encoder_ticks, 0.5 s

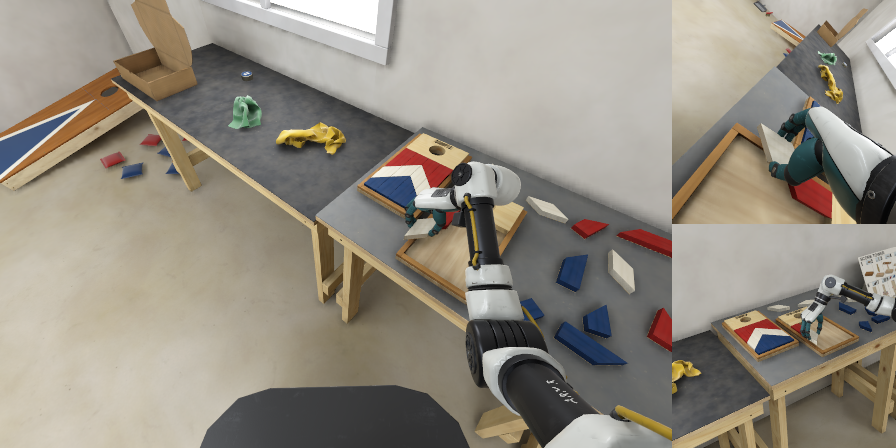R joints 30 13 81 41 -87 -48, 554 -239 68, 0 0 -100, 64 77 0, 40, tips 16 19 124, 24 73 125, 7 73 125, -10 43 56, -22 41 51. Torso joints 422. Base. Head -1 50. Camera 70 -6 679, 63 -1 -78, -2 -100 0
2391,2195,2973,2511,1056,1504,40,16,19,124,24,73,125,7,73,125,-10,43,56,-22,41,51,422,0,0,2048,2033,2622

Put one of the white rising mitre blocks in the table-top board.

2392,2194,2971,2510,1056,1504,25,17,33,122,23,66,124,6,66,123,-10,43,56,-21,41,52,422,0,0,2018,2033,2622
